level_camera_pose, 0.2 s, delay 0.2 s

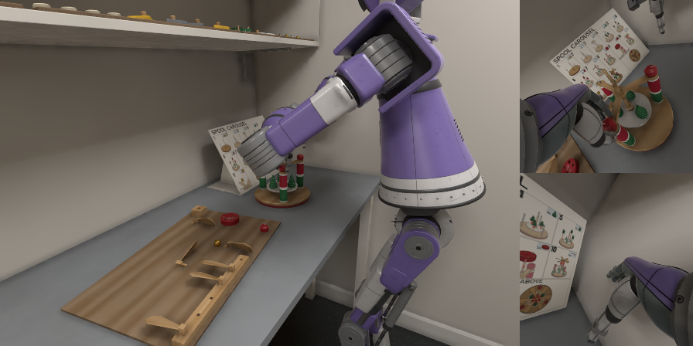R 184 329 1429, -5 91 42, -12 -42 90, 96, tips 15 -12 123, 21 106 124, 4 106 125, -13 107 122. L 69 344 1044, 2 100 1, 59 -1 -81, 30, tips 15 -25 125, 24 -69 125, 6 -70 125, -10 -40 66. Base. Camera 501, -1 33 94, 100 4 0
R546582607495591542488458590096t500500500i500500500m500500500r500500500 L517586511502600501559499419030t500500500i500500500m500500500r500500500 B500500500

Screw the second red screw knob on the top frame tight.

L517586511502600501554500416021t500496500i499505500m500504500
